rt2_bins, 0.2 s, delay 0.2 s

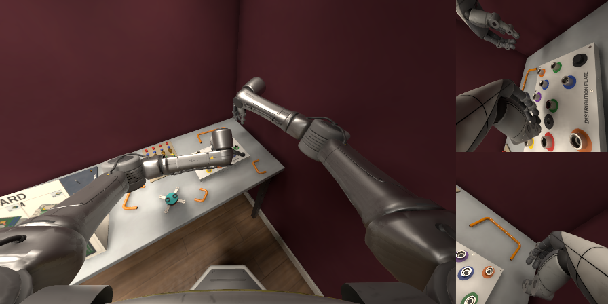R 843 -72 954, -5 -9 -99, 90 44 -8, 29, tips 15 28 134, 26 73 136, 7 73 135, -11 44 71. L 685 69 874, 8 42 -91, -98 18 0, 13, tips 16 -35 134, 26 -64 135, 6 -63 135, -11 -46 60. Base. Camera 137 0 1457, 68 -1 -74, -1 -100 0

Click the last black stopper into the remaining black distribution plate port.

0 128 128 128 128 128 128 183 128 128 128 128 128 128 128 128 128 128 128 128 128 128 128 128 128 128 255 128 128 128 128 128 128 128 128 128 128 128 128 128 128 128
